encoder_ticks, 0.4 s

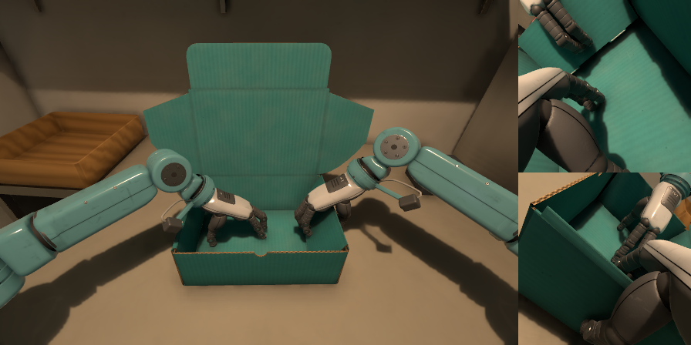R joints 76 36 -60 86 96 -77 -47, 536 -133 48, 1 0 -100, 3 100 0, 36, tips 15 22 123, 21 72 126, 4 74 126. L joints 76 28 -66 87 83 -65 -27, 540 50 16, 1 -1 -100, -22 97 -2, 96, tips 15 6 123, 22 -106 124, 4 -105 125. Torso joints 244. Base. Head 0 36. Camera 179 0 452, 81 0 -58, 0 -100 0
2918,2463,1370,3021,3140,1171,1516,36,15,22,123,21,72,126,4,74,126,2908,2370,1294,3042,2997,1308,1742,96,15,6,123,22,-106,124,4,-105,125,244,0,0,2048,2047,2453

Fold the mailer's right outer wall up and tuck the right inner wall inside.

2913,2467,1371,3012,3143,1167,1499,14,16,30,122,21,61,123,4,66,124,2893,2370,1285,3030,2994,1311,1730,96,15,7,123,21,-105,124,5,-105,126,242,0,0,2048,2047,2455
